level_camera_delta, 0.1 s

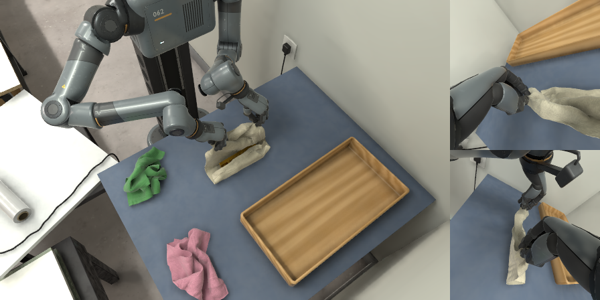R -52 991 608, 0 100 6, 98 -1 22, 0, tips 15 43 121, 24 54 124, 6 56 124, -13 50 121. L 89 1000 697, -1 100 4, -97 -2 26, 0, tips 17 -51 119, 25 -61 125, 6 -53 121, -13 -53 121. Base. Camera 1938, -1 87 50, 100 1 0

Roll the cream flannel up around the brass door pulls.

R513501476504503503500t507530484i498480490m500489495r500500500 L514500476503507503500t505479487i498524490m500504498r500500500 B500500500
